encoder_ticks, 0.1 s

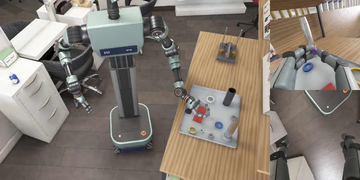R joints -49 31 119 22 -68 -34, 159 -338 816, 0 0 -100, 64 77 0, 126, tips 0 -75 146, 12 74 147, -12 74 147. L joints -24 25 87 76 39 28, 446 511 953, 86 51 0, 48 -81 -33, 5, tips 0 12 144, 12 -11 146, -12 -10 146. Torso joints 850. Base. Camera 1158 43 2129, -64 2 -77, 11 99 -6
1495,2406,3405,2296,1277,1660,126,0,-75,146,12,74,147,-12,74,147,1770,2329,3037,2911,2493,2362,5,0,12,144,12,-11,146,-12,-10,146,850,0,0,2048

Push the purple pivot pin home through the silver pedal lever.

1492,2404,3408,2292,1277,1662,126,0,-75,146,12,74,147,-12,74,147,1768,2331,3037,2910,2495,2366,0,0,-7,135,12,7,138,-12,4,140,850,-5,3,2054
